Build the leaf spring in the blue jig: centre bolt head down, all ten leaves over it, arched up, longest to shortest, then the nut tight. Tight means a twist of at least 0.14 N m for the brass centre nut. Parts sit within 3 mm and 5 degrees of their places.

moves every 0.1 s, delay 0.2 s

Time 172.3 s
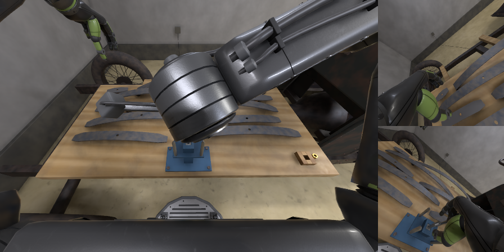C552 R501563300501600502502498600025t515519624i515574625m506543571r490540563l479539556e573503295 L433546366500600500501500400063t515492624i524414625m506414625r490460566l479461560e392525283 E500552

R506492517500499501500r500500502l500500501
R503497509m500500501l500500501
R502498502
R501499499e500497497
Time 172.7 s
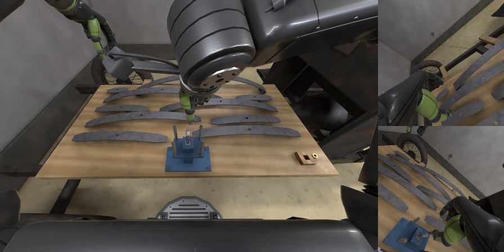C552 R503559307500600500499500600025t515519624i515575625m506544574r490540565l479539559e579505295 L433546366500600500501500400063t515492624i524414625m506414625r490460566l479461560e391525283 E500552

hold
hold
hold
Rt500497501i501504501m500500504
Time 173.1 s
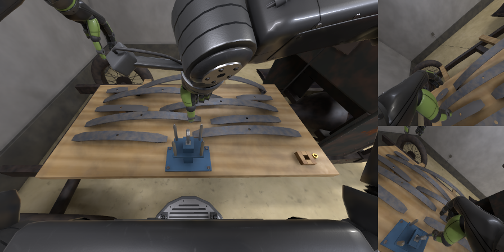C552 R503559308500600500499500600025t515519624i515575625m506543574r490540566l479539560e579505294 L433546366500600500501500400063t515492624i524414625m506414625r490460566l479461560e391525283 E500552

Rt500487502i502514502m499504521
Rt500477501i505523501m498527543
Rt500474498i506524498m500552544
Rt500481497i507517497m501555527
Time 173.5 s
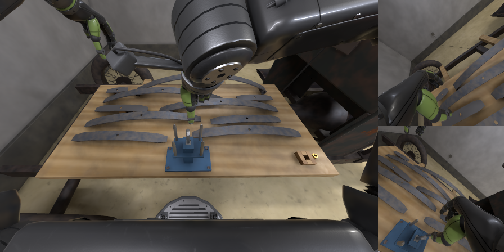C552 R503559308500600500499500600047t515506626i517589627m505548598r490540566l479539560e579505294 L433546366500600500501500400063t515492624i524414625m506414625r490460566l479461560e391525283 E500552

Rm502538508
Rm501517500
hold
R501498499t500505502i500494501m500494500
